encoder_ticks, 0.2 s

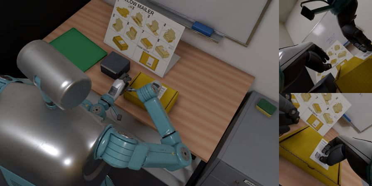R joints 41 38 -42 123 19 -89 58, 509 -185 843, 7 6 -100, 99 -11 6, 15, tips 15 33 124, 21 62 125, 4 64 125. L joints 48 8 -90 101 -59 -87 88, 498 -56 885, 86 -7 -50, -50 4 -87, 14, tips 15 -32 124, 21 -61 125, 4 -61 125. Torso joints 244. Base. Camera -215 -419 1991, 51 21 -83, 45 -89 4
2518,2480,1565,3444,2264,1035,2713,15,15,33,124,21,62,125,4,64,125,2593,2144,1028,3200,1373,1063,3048,14,15,-32,124,21,-61,125,4,-61,125,244,0,0,2048

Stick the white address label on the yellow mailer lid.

2511,2483,1564,3445,2268,1034,2715,19,15,29,125,21,62,125,3,63,126,2594,2143,1029,3200,1374,1063,3047,14,15,-32,124,21,-61,126,4,-61,125,244,0,0,2048
